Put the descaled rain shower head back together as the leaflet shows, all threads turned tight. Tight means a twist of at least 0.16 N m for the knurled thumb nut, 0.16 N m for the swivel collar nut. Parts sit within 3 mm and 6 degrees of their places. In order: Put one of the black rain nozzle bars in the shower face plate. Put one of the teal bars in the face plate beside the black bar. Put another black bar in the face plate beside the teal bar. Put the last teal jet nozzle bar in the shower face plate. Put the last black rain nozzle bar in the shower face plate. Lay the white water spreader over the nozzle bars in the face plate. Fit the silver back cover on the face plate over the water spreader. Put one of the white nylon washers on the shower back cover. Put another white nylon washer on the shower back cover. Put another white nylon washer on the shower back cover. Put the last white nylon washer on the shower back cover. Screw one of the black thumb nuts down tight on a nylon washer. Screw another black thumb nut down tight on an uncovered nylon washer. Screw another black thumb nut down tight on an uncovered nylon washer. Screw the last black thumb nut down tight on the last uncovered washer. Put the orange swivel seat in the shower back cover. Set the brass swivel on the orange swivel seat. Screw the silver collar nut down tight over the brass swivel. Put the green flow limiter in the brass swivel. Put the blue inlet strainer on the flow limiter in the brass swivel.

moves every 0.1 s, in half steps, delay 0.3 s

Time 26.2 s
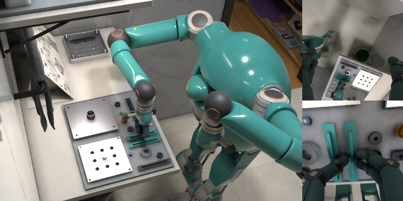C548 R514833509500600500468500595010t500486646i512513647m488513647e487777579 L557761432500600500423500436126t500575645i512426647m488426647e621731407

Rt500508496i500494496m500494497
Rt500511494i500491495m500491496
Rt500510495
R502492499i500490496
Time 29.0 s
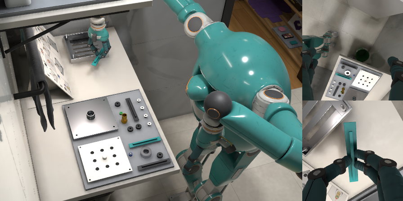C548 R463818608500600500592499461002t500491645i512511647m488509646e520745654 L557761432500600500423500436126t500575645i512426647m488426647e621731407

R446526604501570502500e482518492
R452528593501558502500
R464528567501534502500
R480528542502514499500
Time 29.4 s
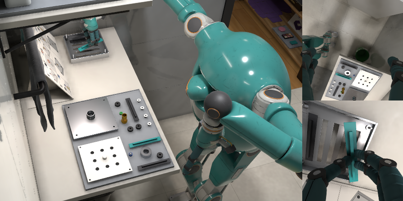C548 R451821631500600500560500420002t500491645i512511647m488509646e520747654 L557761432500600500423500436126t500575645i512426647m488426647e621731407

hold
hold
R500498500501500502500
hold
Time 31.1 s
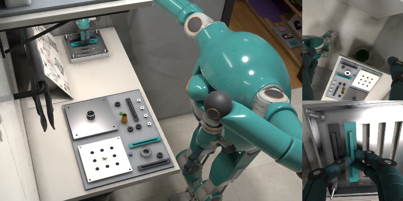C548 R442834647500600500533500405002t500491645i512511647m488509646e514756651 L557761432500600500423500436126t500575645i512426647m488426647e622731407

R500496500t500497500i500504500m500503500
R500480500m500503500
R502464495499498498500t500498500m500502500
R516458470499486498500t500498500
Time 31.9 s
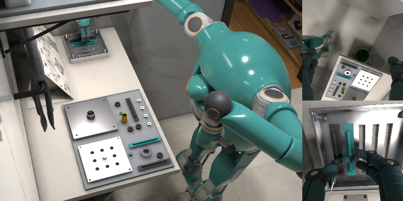C548 R445827642501600500539499408011t500486645i512515647m488513646e517750653 L557761432500600500423500436126t500575645i512426647m488426647e622731407

R563490395499454498500
R562494393499452498500
R562496393499452498500
R564494392497454499500
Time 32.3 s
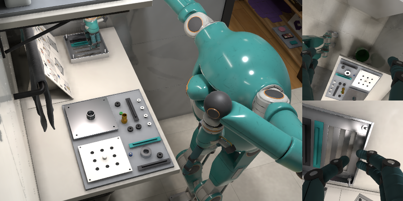C548 R455823624500600500563500422012t500485645i512514646m488514646e521745655 L557761432500600500423500436126t500575645i512426647m488426647e622731407

R562496393497454499500
R562498393500454500500
R562498393500454500500e454530468
R563498395499454498500e448528460
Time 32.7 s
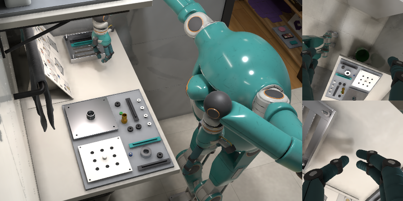C548 R469821601501600500586500448012t500485645i512514646m488514646e519746653 L557761432500600500423500436126t500575645i512426647m488426647e622731407

R563500395499454498500
R562502393498452501500
R562506393498452501500
R561508395499454498500
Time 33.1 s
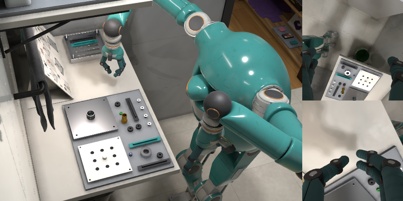C548 R484821576500600501599500485012t500485645i512514646m488514646e507754644 L557761432500600500423500436126t500575645i512426647m488426647e621731407

R558512399499456498500
R546520418500466500500
R532524445500480500500
R518516474
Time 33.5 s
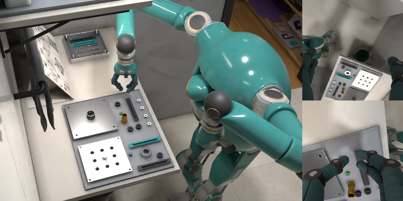C548 R496822556500600500599500516012t500485645i512514646m488514646e496762630 L557761432500600500423500436126t500575645i512426647m488426647e621731407

R505506492497498499500
hold
R500500500500500500500
hold
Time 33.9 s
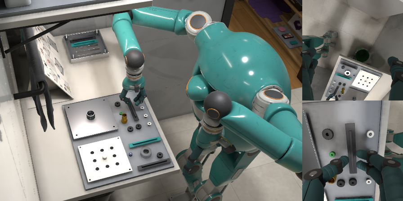C548 R503826543500600501595500532012t500485645i512514646m488514646e490769616 L557761432500600500423500436126t500575645i512426647m488426647e621731407

hold
R498516501
R496530501
R498536501
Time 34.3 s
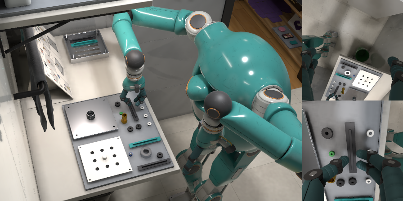C548 R503826543500600500594500533012t500485645i512514646m488514646e490769616 L557761432500600500423500436126t500575645i512426647m488426647e621731407

R499530498
R499518498e500502500
R500504500
hold
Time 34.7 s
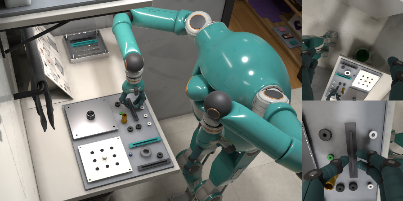C548 R503831543500600500595500533012t500485645i512514646m488514646e490772616 L557761432500600500423500436126t500575645i512426647m488426647e621731407

hold
Rt500504500i500497500m500496500
Rt500505500i500496500m500495500
Ri500496500
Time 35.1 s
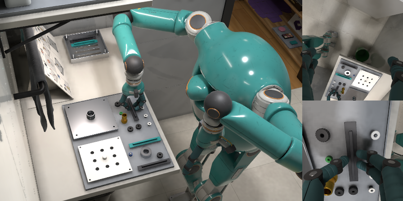C548 R503833543500600500594500533012t500485645i512514646m488514646e490772616 L557761432500600500423500436126t500575645i512426647m488426647e621731407

Rt500505500i500496500m500495500
Rt500499500i500496500m500499500
Rt500499500i500495500
Rt500505498i500498499m500496498
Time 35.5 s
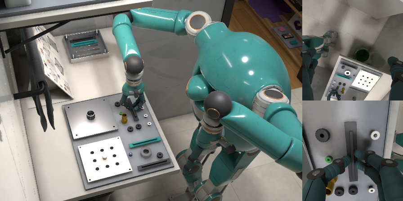C548 R503833543500600500594500533005t500489645i512511646m488511647e490772616 L557761432500600500423500436126t500575645i512426647m488426647e621731407

Rt500510496i500497498m500494497
R500500500t500513494i500494496m500491496
R500488500t500511495
R497474503500502500500
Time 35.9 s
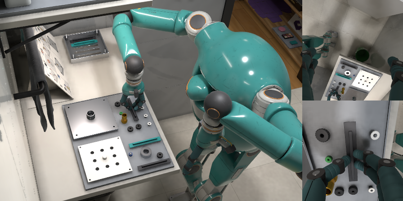C548 R503833543500600500595500533003t500489646i512509647m488509647e490772616 L557761432500600500423500436126t500575645i512426647m488426647e621731407

R485462527500512500500
R469460555500526500500
R453464580500538500500
R444474594500544500500
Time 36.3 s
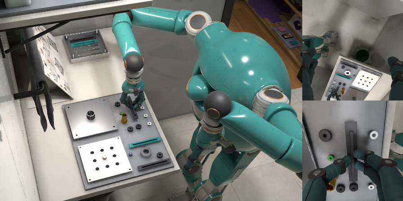C548 R502829543500600500595500531001t500491645i512509646m488509646e490771617 L557761432500600500423500436126t500575645i512426647m488426647e621731407

R440480600500546500500
R440484600500546500500
R441486602500546500500
R439486603502546499500
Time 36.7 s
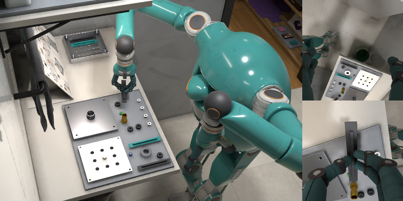C548 R492822561500600500600500503001t500491645i512509646m488509646e498762633 L557761432500600500423500436126t500575645i512426647m488426647e621731407

R441490602502546499500
R439492603501546502500
R439492603501546502500
R439494603501546502500
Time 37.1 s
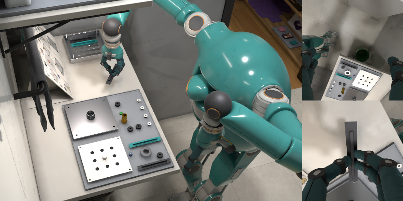C548 R479819583501600500595499469001t500491645i512509646m488509646e511752648 L557761432500600500423500436126t500575645i512426647m488426647e621731407

R439498603500546500500
R439500603500548500500
R441504602503546501500
R441510604503546501500
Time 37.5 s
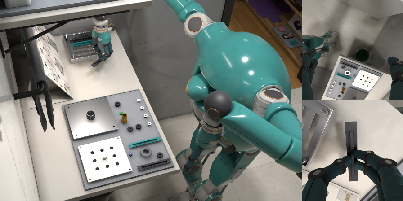C548 R466818605500600500579500439001t500491645i512509646m488509646e520745654 L557761432500600500423500436126t500575645i512426647m488426647e621731407

R440520600501546502500
R444530594500544500500
R459538567502532499500e476522488
R476542539503520501500e482518492
